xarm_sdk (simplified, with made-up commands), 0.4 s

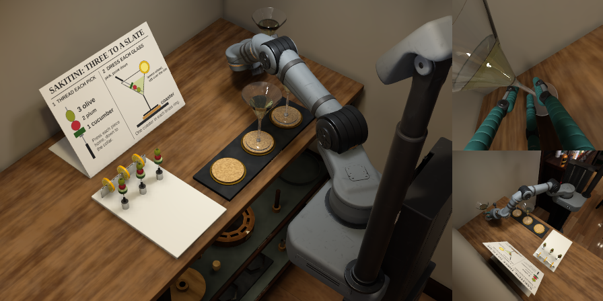R 697 -512 51, 23 -84 -50, -96 -26 0, 36. Camera -268 945 1369, 42 -54 -73, -78 -62 1
arm.set_servo_cartesian([697.2, -512.3, 51.3, 179.6, -59.9, -74.4])
arm.set_gripper_position(241)

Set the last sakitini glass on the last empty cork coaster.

arm.set_servo_cartesian([697.4, -512.3, 50.8, 180.5, -59.7, -75.2])
arm.set_gripper_position(75)
